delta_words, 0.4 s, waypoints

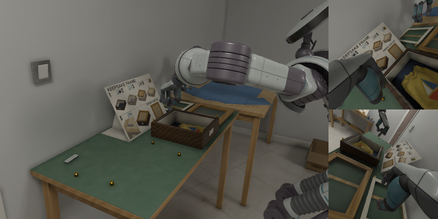R 172 486 1788, 0 100 -1, -63 -1 -78, 54, tips 21 22 153, 30 97 155, 6 95 154. L 40 460 1296, 0 100 1, 66 1 -75, 0, tips 30 -55 100, 26 -59 153, 9 -55 93. Base. Camera 637, 1 34 94, 100 -3 0

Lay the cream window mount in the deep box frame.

R left 7 down 14 away 24 ccw 3 close 7t501506499i500492500m500495500 L right 0t499500500i500501500m500500500 B500500500
